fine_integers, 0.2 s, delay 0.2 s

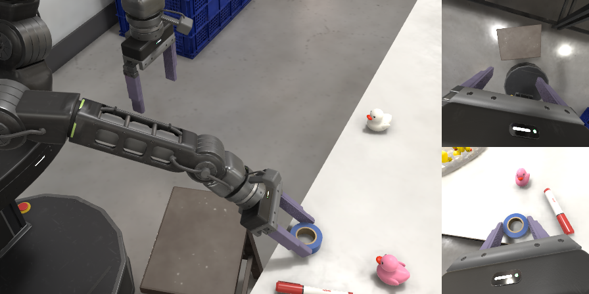R 791 145 796, 68 23 -69, 31 -95 0, 61. L 394 242 931, 0 0 -100, 0 -100 0, 110. Camera 941 -417 1623, -35 60 -72, 87 49 -2
79107,14526,79608,-27432,-4401,-11654,6059,39445,24175,93127,31399,-2,-34,11000

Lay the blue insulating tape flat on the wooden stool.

76772,15109,82393,-27312,-5517,-11096,5061,39459,24181,93124,31410,-1,-17,11000
